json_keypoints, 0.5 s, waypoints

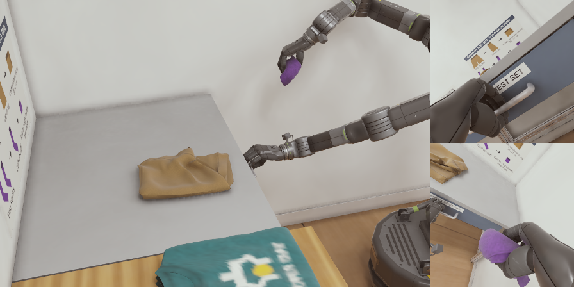R 610 -153 959, 11 0 -99, 99 2 11, 5, tips 21 42 122, 30 61 126, 5 61 126, -13 57 122, -28 57 109. L 784 102 706, 70 19 -68, -66 -17 -73, 0, tips 16 -44 119, 20 -55 122, 4 -60 123, -13 -65 122, -28 -66 109. Base. Camera 785 1718 1746, 6 -86 -50, -100 -4 -5
{"right": {"points": [597.3, -153.5, 1078.6, 597.8, -153.3, 957.9, 622.2, -152.9, 960.6], "thumb": [21.2, 41.6, 122.3], "index": [30.1, 61.3, 125.5], "middle": [5.2, 61.1, 125.9], "ring": [-12.9, 56.8, 122.3], "little": [-28.2, 57.0, 109.4]}, "left": {"points": [699.5, 79.5, 787.8, 777.4, 100.3, 698.3, 790.7, 103.7, 712.9], "thumb": [16.4, -43.8, 119.1], "index": [20.1, -55.1, 121.7], "middle": [4.1, -59.6, 122.8], "ring": [-12.5, -64.7, 121.6], "little": [-27.9, -66.4, 109.5]}, "base": [0.0, 0.0, 0.000]}

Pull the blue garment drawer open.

{"right": {"points": [596.4, -153.5, 1079.4, 599.3, -153.4, 959.0, 619.2, -153.0, 961.1], "thumb": [21.8, 79.8, 98.2], "index": [19.7, 37.6, 114.5], "middle": [5.1, 46.8, 119.5], "ring": [-12.7, 54.7, 121.5], "little": [-28.0, 56.7, 109.4]}, "left": {"points": [699.6, 79.6, 790.9, 771.9, 98.8, 695.1, 797.0, 105.4, 722.9], "thumb": [14.8, -31.2, 124.6], "index": [21.4, -62.2, 125.7], "middle": [4.1, -62.1, 125.0], "ring": [-12.5, -59.2, 121.4], "little": [-26.9, -61.8, 109.5]}, "base": [-0.1, 0.0, 0.000]}
